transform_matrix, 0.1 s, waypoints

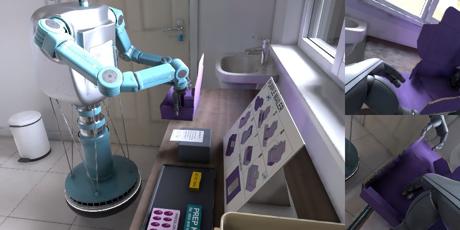R 526 -43 31, 5 -28 -96, -14 95 -28, 87, tips 15 -4 124, 21 96 126, 4 98 125. L 444 249 35, 13 -87 -47, -99 -15 0, 63, tips 15 -8 124, 21 -86 125, 4 -85 125. Base. Camera 870 -1091 586, -30 84 -46, 95 32 -4
right matrix: -0.989 -0.141 0.051 0.526 -0.149 0.949 -0.279 -0.043 -0.009 -0.284 -0.959 0.031; gripper: 0.087; thumb: 0.015 -0.004 0.124; index: 0.021 0.096 0.126; middle: 0.004 0.098 0.125
left matrix: 0.068 -0.989 0.130 0.444 -0.465 -0.147 -0.873 0.249 0.882 -0.001 -0.470 0.035; gripper: 0.063; thumb: 0.015 -0.008 0.124; index: 0.021 -0.086 0.125; middle: 0.004 -0.085 0.125
base: 0.000 0.000 0.000

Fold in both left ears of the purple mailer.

right matrix: -0.989 -0.144 0.044 0.525 -0.151 0.941 -0.303 -0.044 0.003 -0.306 -0.952 0.023; gripper: 0.092; index: 0.021 0.099 0.126; middle: 0.005 0.108 0.126
left matrix: 0.060 -0.990 0.131 0.444 -0.466 -0.144 -0.873 0.249 0.883 -0.009 -0.470 0.034
